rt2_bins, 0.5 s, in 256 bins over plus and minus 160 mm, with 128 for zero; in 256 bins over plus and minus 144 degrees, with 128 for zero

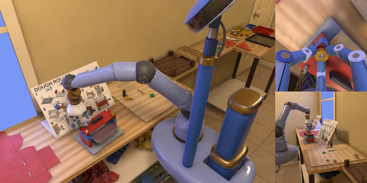R 406 432 131, 0 0 -100, 32 -95 0, 20, tips 0 -17 146, 16 9 146, -16 9 146. Base. Camera -398 739 909, 62 -53 -58, -65 -76 -1

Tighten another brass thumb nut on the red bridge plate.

0 128 128 127 128 128 85 245 128 128 128 128 128 128 128 128 128 128 128 128
